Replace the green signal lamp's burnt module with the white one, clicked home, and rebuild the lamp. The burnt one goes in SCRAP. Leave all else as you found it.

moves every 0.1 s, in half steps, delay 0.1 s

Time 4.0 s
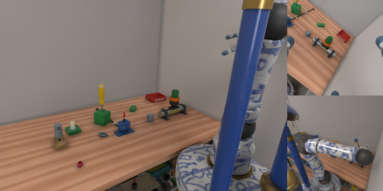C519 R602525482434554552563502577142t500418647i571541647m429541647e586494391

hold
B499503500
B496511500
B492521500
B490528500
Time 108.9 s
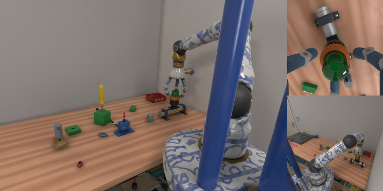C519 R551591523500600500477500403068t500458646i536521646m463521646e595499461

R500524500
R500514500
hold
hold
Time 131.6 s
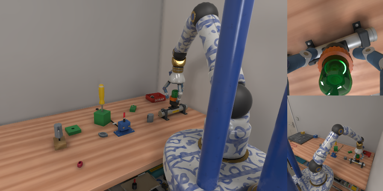C519 R551596523500600500599500484067t500458646i536521646m464520646e559490454

R500500500502394498500
R500498500502396500500
R502498500500396500500e534502506
R500500500500396500500
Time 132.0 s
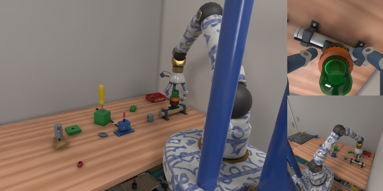C519 R551596523500600500582500558067t500458646i536521646m464520646e564489455

R500500500500396500500
R500500500500396498500
R500500500500396498500
R500500500500396500500
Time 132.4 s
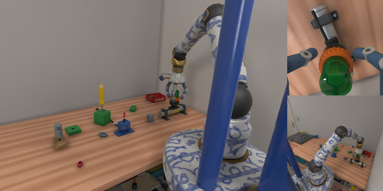C519 R551597523500600500518500598067t500458646i536521646m464520646e571490456

R502498500500398500500
R502498500502396500500e534506506
R500500500502394500500
R500500500500396498500
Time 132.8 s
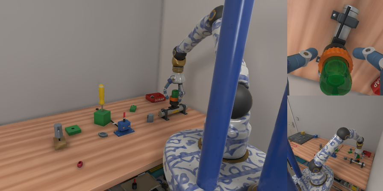C519 R551596523500600500445500583067t500458646i536521646m464520646e577491458

R500500500500396498500
R500500500500396500500
R502500500500396500500
R500498500502396500500
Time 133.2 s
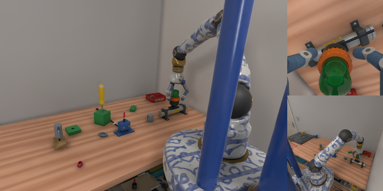C519 R551596523500600500402500521067t500458646i536521646m464520646e583493459

R500500500502396498500e532516508
R500500500502394498500
R500500500500396500500
R500498498500398500500
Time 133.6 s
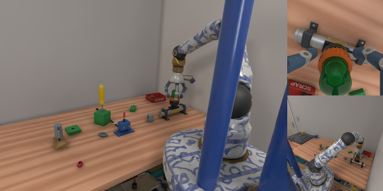C519 R551596523500600500415500447067t500458646i536521646m464520646e589497461

R500500500500396500500
R500500500502400498500
R500500500502416500500
R502500500500438500500
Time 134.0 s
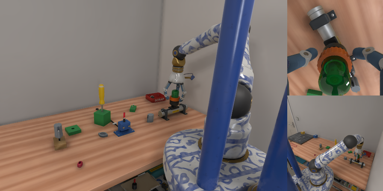C519 R551596523500600500473500404067t500458646i536521646m464520646e594500462

R500500500500466500500
hold
hold
hold
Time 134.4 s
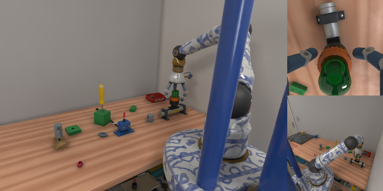C519 R551596523500600500494500400067t500458646i536521646m464520646e596502463

R502500500500502500500t500502500i498499500m502499500
R502500500500504500500t500508500i493496500m507497500
R500500500500506498500t500502500i499500500m501500500
R500500500500508498500t500504499i494497499m506497499
R500498500500520500500t500509498i488493497m513493497
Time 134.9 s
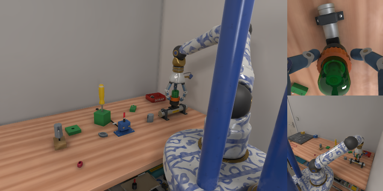C519 R551596523500600500491500400059t500463646i533519646m468519646e596502463

R500498498500538502500t500515496i481489494m519489494
R500500500500566502500e490490497
R502500500500590500500i485492495
R500500500498602500500m516489494
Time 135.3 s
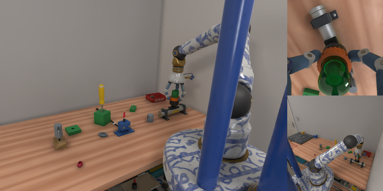C519 R551597523500600500464500407052t500465646i529516645m471518646e594500462

R500500500498604500500
R502500500500606502500
R502500500500606502500
R502500500500604500500e478488493
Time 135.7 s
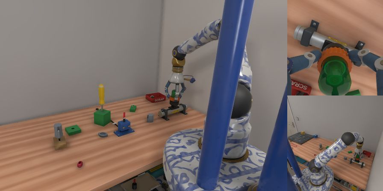C519 R551597523500600500409500458052t500466646i529517645m470518646e588496461

R502500500498604500500
R502500500500604502500
R502500500500604502500
R502500498500606500500
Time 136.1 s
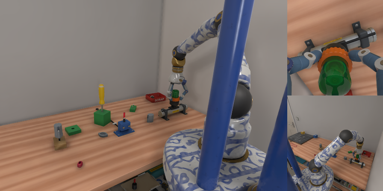C519 R551597523500600500405500532052t500466645i529517646m471518646e583493459

R502500498498604500500
R502500498498604502500t500511497i484491494m515487494
R502500498500604502500
R502500498500606500500
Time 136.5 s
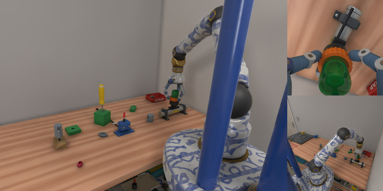C519 R551597523500600500454500589052t500466645i529517646m471519646e576491458

R502500498500604500500
R502500498500604500500
R502502498500604502500e480498495
R502502498500604502500
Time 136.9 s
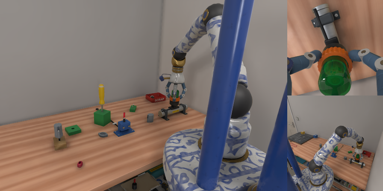C519 R551597523500600500530500595052t500466646i530517646m471518646e570490457

R502500496498604502500i483492494m515487494
R502502496498606500500
R502502496500606500500
R500502496500606500500
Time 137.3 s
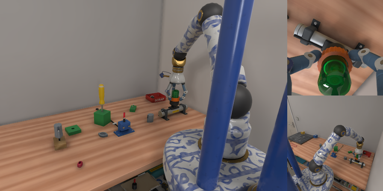C519 R551597523500600500588500548052t500466646i530517646m471518646e565490456

R500502496498604500500
R500502496498604500500
R500502498500604500500
R500502498500606500500e478502497
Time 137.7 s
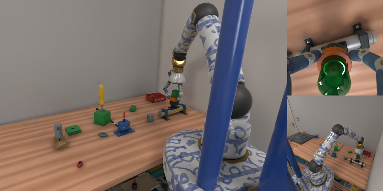C519 R551597523500600500596500473052t500465646i529517646m471517646e559490454

R500502498500600500500
R500502498500584500500
R498502498500562500500t500513496i484494495m514488494
R500502498500534500500
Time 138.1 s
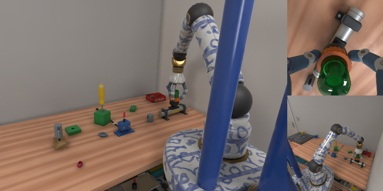C519 R551597523500600500555500417052t500465646i529516645m471517646e554490454

R500502498500512500500
hold
hold
R498502500498496500500t500507499i492496498m508495498
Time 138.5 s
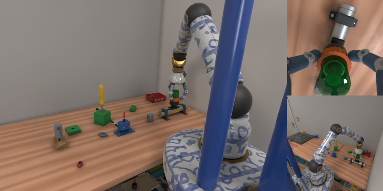C519 R551597523500600500541500409052t500465646i528517645m470516646e553491453

R498502500498494500500t500499500i499500500m501500500
R500502498500494500500i501500500m499500500
R500502498500494500500t500498500i501501500m499500500
R500502500500494500500t500498500i501501500m498501500
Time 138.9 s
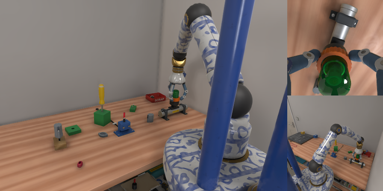C519 R551597523500600500544500410055t500463646i530517646m469517646e553491454

R500502500500490500500t500498500i502501500m498502500
R500500500500478500500t500497500i503502500m497502500
R500498500500462500500t500498500i503502500
R500498500500432500500i503502500m498502500
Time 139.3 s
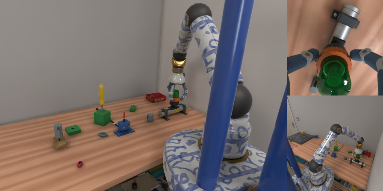C519 R551597523500600500552500414060t500460646i532519646m467518646e554491454

R500500500500406500500t500499500i503501500m498502500
R500498500502392500500
R500498500502390500500i502501501
R500498500502390498500
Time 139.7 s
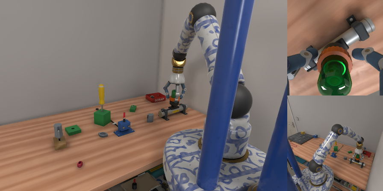C519 R551597523500600500592500461066t500459646i535520646m465520646e558490454

R502500500500388498500
R500500500500388500500e536502508
R500500500500390500500
R502498500500390500500
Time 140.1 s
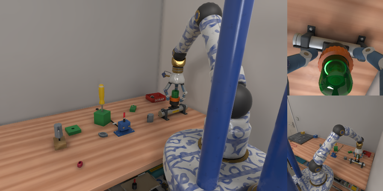C519 R551597523500600500591500541067t500459646i537521647m464520646e564490455

R500498500500388498500
R500500500500388498500
R500500500500390500500
R500498500500390500500
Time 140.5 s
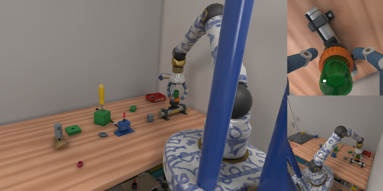C519 R551597523501600500533500594067t500459646i537521647m464520646e570490456

R500498500500392500500
R500500500500412500500e528506507
R502500500500438500500
R500500500500468500500
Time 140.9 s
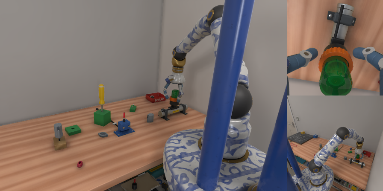C519 R551597523500600500460500592067t500459646i537521647m464520646e576491458

R498500500500488500500
hold
hold
R502498500500504500500t500502501i497498500m502499501
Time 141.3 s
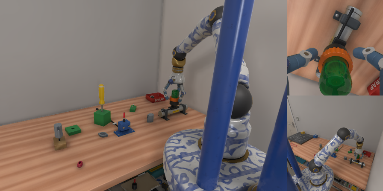C519 R551597523500600500446500584067t500459646i537521647m464520646e577492458

R500498500500506500500t500508501i493496500m507496501
R500498500500506500500t500501500i498499500m502499500
R500500500502508500500t500507498i491495498m509495498
R500500500500520500500t500505500i496498500m501500500
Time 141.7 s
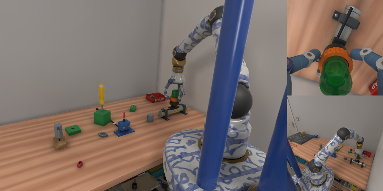C519 R551597523500600500449500586058t500463647i532519647m468518647e577492458

R500500500500536500500t500504500i500499500
R500500500500562500500t500501500i495498499m504497499
R500500500500586500500t500506497i488494496m512492496
R500500500500596500500t500512496i480491493m518489494
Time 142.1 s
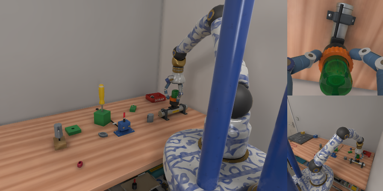C519 R551597523500600500474500597055t500466647i532517647m469518647e575491457

R500500500500596502500t500513496i478493493m517488494
R502500500500600502500i479494493e482498495
R502500500500600502500m516488494
R500498500500600502500i478497493m514487494
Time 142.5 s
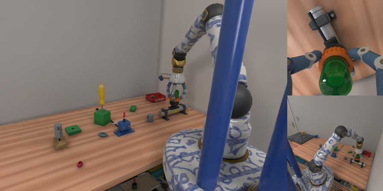C519 R551597523500600500543500590052t500467646i532514646m472519646e570490456

R500500500500472500500i475500493m511484494
Rt500513496i474503493m508479494
Ri477500494m512480494
Ri483495494m518486493
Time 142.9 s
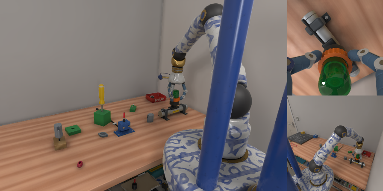C519 R550597523500600500549500587052t500467646i528517646m468518646e569490456

hold
R508500498500506500500
R508500498500524500500
R508500496500532500500
